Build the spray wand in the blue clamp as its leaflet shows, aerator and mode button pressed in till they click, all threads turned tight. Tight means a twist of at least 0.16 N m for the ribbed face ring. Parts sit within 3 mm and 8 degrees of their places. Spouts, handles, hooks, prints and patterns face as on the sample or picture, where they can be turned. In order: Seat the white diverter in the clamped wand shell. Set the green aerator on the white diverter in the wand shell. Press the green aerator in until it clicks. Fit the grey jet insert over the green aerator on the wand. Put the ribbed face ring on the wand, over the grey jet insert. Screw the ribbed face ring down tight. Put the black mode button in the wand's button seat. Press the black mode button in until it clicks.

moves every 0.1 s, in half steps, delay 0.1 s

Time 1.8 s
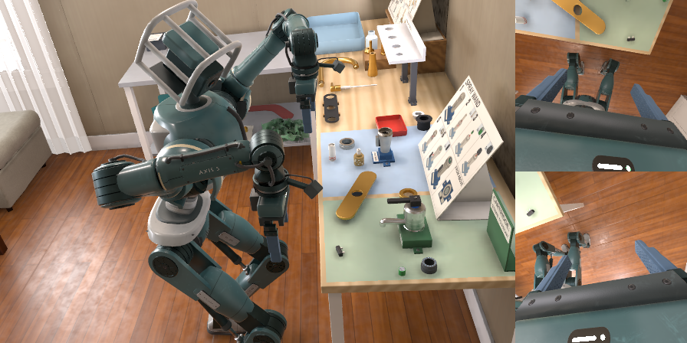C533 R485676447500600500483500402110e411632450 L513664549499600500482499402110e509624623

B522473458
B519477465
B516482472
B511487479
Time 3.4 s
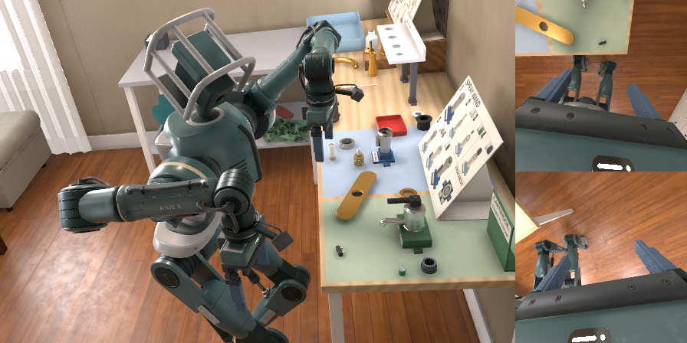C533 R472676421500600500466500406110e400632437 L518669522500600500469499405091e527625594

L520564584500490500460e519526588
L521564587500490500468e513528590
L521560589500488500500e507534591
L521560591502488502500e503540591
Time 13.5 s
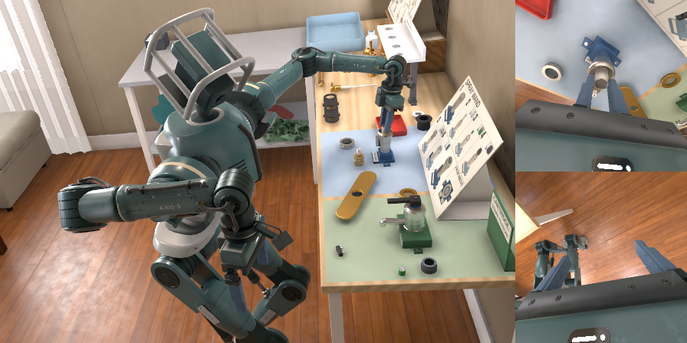C533 R472676421500600500466500406110e400632437 L579724632485599495525499403029e518668662

hold
L500496500
L502482500500500496500
L502468500501500494500
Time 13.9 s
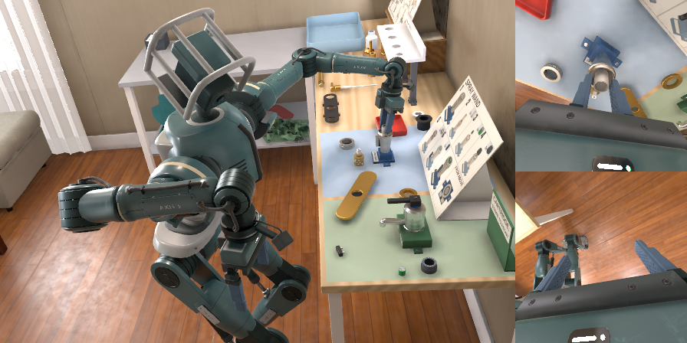C533 R472676421500600500466500406110e400632437 L579725632485599495525499403031e518668662

L500474500503500488500
L502490500506500482500
L502502500506500481500
L502502500506500484500
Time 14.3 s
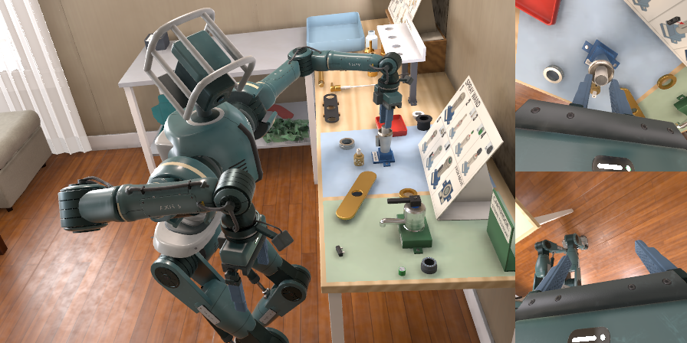C533 R472676421500600500466500406110e400632437 L579721632495600498525499403031e515668664

hold
L500500500
L500500500500500500500
L500500500500500500482
hold
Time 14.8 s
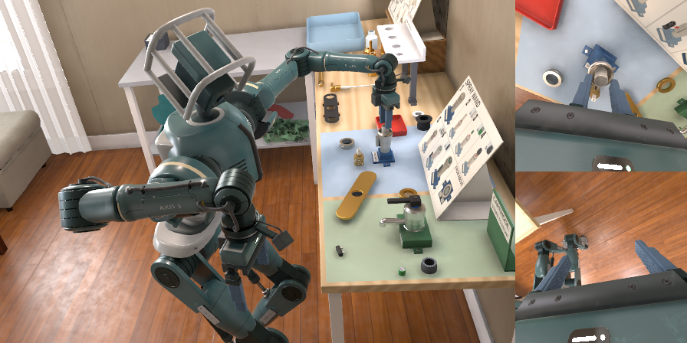C533 R472676421500600500466500406110e400632437 L579721632500600500525500403031e513669666

hold
hold
hold
hold
L500508500
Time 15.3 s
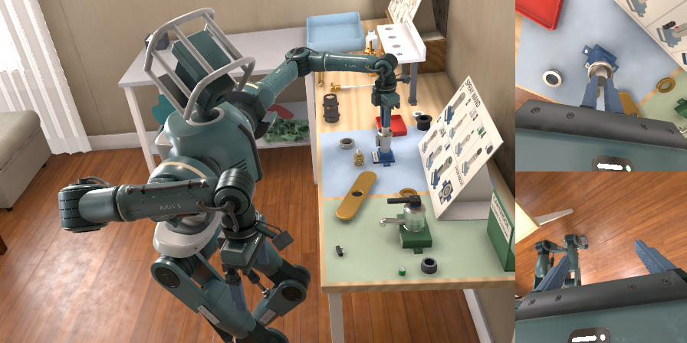C533 R472676421500600500466500406110e400632437 L579721632500600500525500403013e513669666

L500522500
L498530500
L498534500
L500528500
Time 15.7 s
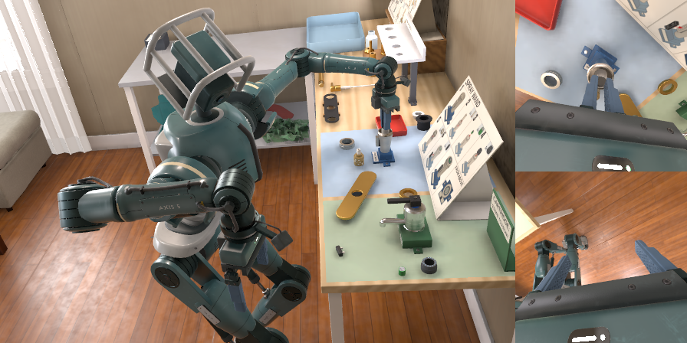C533 R472676421500600500466500406110e400632437 L579724632500600500525500403013e512669666

L500518500
hold
hold
L496494496500502500527
L493470487498506500500e498488500
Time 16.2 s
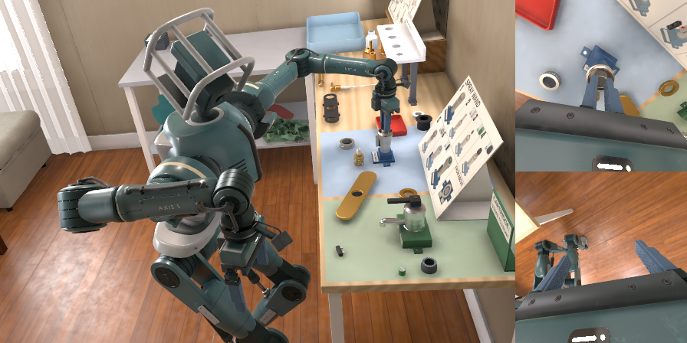C533 R472677421500600500466500406110e400632437 L579725632500600500525500403013e513670666

L484448464496512498500
L470438437494518495500
L462442420494520495500
L459448411494522495500
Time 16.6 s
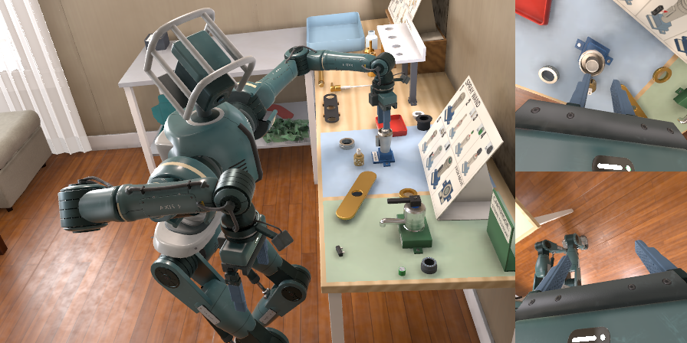C533 R472676421500600500466500406110e400632437 L576716624502600498517498402040e512667666

L455456407496522496500
L452460403496524496500
L450468402494522495500e520476480
L450474400495522493500e523470476
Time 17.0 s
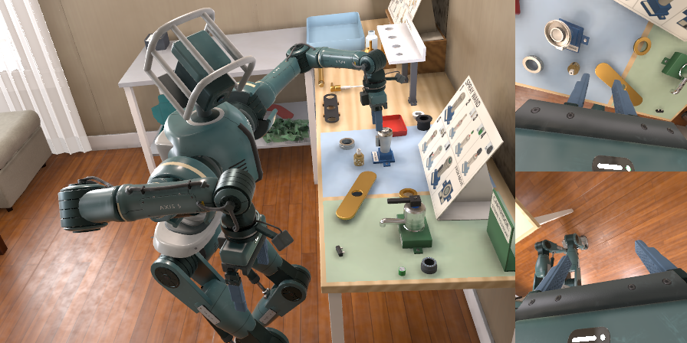C533 R472676421500600500466500406110e400632437 L566706605505600495501495400040e515664663

L450482400495522493500e527468469
L450488400495524493500
L450496398496522496500
L452502397496522496500
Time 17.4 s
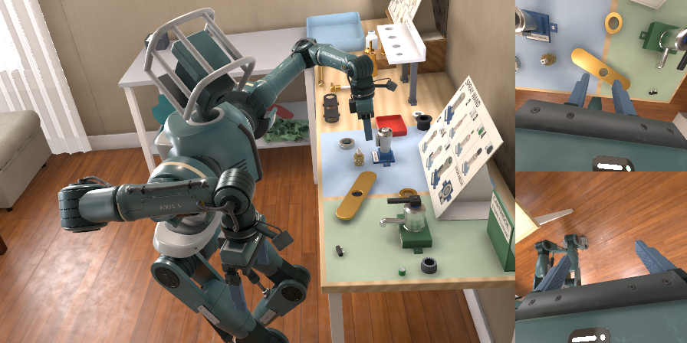C533 R472676421500600500466500406110e400632437 L556702584509599490484492402040e521658657

L456510395495522493500
L463514394495522491500e543474428
L471522392497522494500e545474416
L477528391497522494500e542478408
